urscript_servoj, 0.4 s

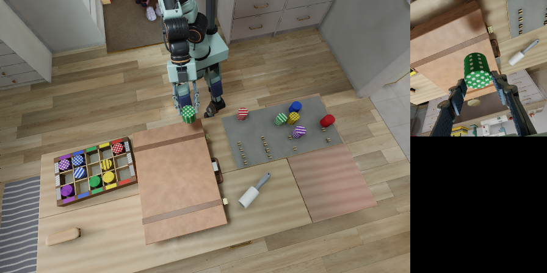R joints -52 -22 -68 112 -27 47 12, 456 -231 390, 48 -16 -86, 32 95 1, 53. Torso joints 423. Base. Camera 859 -345 1116, -34 16 -93, 43 90 -1
servoj([-0.9091, -0.3817, -1.1889, 1.9562, -0.4649, 0.8218, 0.2099])
rq_move(157)
set_torso([0.423])
set_base([0.000, 0.000, 0.0000])

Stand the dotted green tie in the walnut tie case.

servoj([-1.0245, -0.4033, -1.5435, 1.9079, -0.5045, 0.7415, 0.1632])
rq_move(165)
